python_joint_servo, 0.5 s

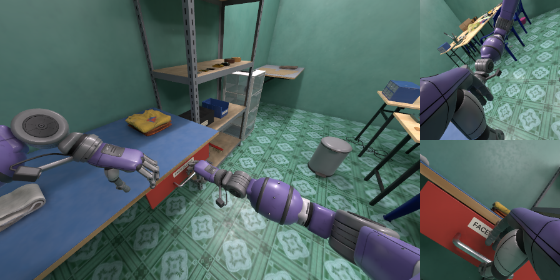R joints 62 39 -50 93 34 -10 12, 609 -76 717, 49 37 -79, 63 47 62, 32, tips 15 24 124, 21 70 126, 4 70 126, -13 70 122. L joints 117 50 -81 100 118 -65 -52, 487 87 877, -1 -10 -99, 11 99 -10, 54, tips 15 -12 124, 22 -81 125, 4 -81 125, -13 -82 122. Torso joints 304. Base. Head -17 36. Camera 202 -26 1201, 78 -24 -58, -30 -95 0
right.servo_j([1.077, 0.682, -0.864, 1.629, 0.600, -0.177, 0.208])
right.gripper.move(0.032)
right.move_thumb(0.015, 0.024, 0.124)
right.move_index(0.021, 0.070, 0.126)
right.move_middle(0.004, 0.070, 0.126)
right.move_ring(-0.013, 0.070, 0.122)
left.servo_j([2.035, 0.866, -1.419, 1.751, 2.068, -1.131, -0.916])
left.gripper.move(0.054)
left.move_thumb(0.015, -0.012, 0.124)
left.move_index(0.022, -0.081, 0.125)
left.move_middle(0.004, -0.081, 0.125)
left.move_ring(-0.013, -0.082, 0.122)
torso.move(0.304)
base.move(0.000, 0.000, 0.000)
head.move(-0.301, 0.621)

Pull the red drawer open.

right.servo_j([1.129, 0.621, -0.933, 1.497, 0.612, -0.108, 0.190])
right.move_thumb(0.015, 0.023, 0.124)
right.move_middle(0.004, 0.071, 0.126)
right.move_ring(-0.013, 0.071, 0.122)
left.move_index(0.021, -0.081, 0.125)
